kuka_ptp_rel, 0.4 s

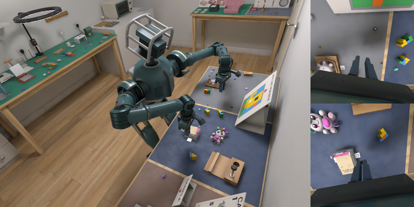R joints 119 39 -111 114 -71 80 -126, 400 -142 86, 1 0 -100, 26 -97 0, 6. L joints 92 72 -76 126 99 -102 55, 351 288 88, 1 1 -100, -1 -100 -1, 17. Torso joints 247. Base. Camera 810 -654 859, -60 48 -64, 70 70 -13

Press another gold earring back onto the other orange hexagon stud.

R: PTP_REL {A1 -0.01, A2 0.17, A3 -0.03, A4 0.06, A5 -0.03, A6 -0.03, A7 -0.09}
R: GRIP(0.3)
L: PTP_REL {A1 0.05, A2 -0.16, A3 0.02, A4 0.02, A5 0.02, A6 -0.09, A7 0.19}
SET_base({forward -12.3, left 49.8, turn_left -0.15})
